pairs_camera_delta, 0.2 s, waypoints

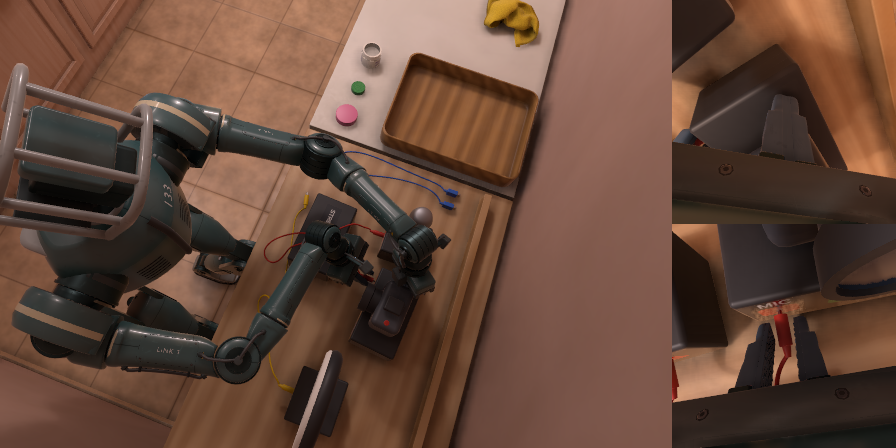R 74 129 1146, 49 49 72, -41 86 -31, 19. L 174 153 1103, 5 54 84, 40 76 -52, 0. Base. Camera 1171, 5 -33 -94

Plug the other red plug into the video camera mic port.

R: position x=-12 y=-4 z=+4 rotation rx=-0.1 ry=-0.1 rz=+0.1 | L: position x=-2 y=+2 z=+8 rotation rx=+0.5 ry=-0.4 rz=+0.3 | base forward=+0 left=+0 turn_left=+0.0
